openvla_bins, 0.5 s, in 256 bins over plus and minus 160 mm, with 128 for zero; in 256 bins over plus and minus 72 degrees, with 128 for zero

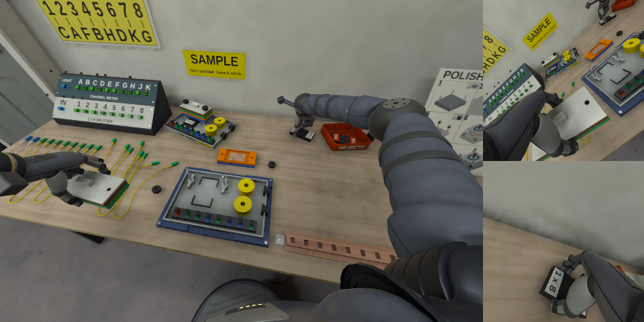R 282 -153 837, 0 67 74, 59 -60 54, 55, tips 15 10 124, 24 80 125, 7 81 125, -10 41 58, -21 40 53. L -374 65 423, 0 67 74, -26 72 -64, 65, tips 15 -6 125, 24 -86 126, 6 -86 126, -10 -43 56, -22 -42 51. Base. Head -15 48. Camera 1332, 0 -67 -74

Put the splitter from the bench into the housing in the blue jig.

126 104 99 128 120 119 107 128 128 128 128 128 128 128 128 128 127 129 127 128 128 128 128 128 128 128 128 128 133 128 128 128 128 128 128 128 128 128 128 128 128 128 128 128 128 128 128 128 128
